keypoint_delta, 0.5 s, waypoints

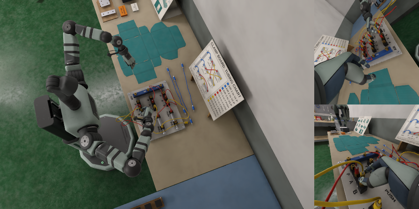R -163 1520 512, -57 72 39, 56 0 83, 4, tips 12 27 104, 13 49 106, 6 38 55, -8 35 49. L -239 1420 791, -1 100 0, -72 0 69, 13, tips 12 -22 104, 13 -57 106, 6 -37 62, -8 -34 55. Base. Camera 2408, -4 94 34, 100 4 0

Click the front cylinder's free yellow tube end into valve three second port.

R500508499503501505498501497t501507498i501493497m500500500r500500500 L499500500498499502505499496t500500500i500500500m500500500r500500499 B500500500
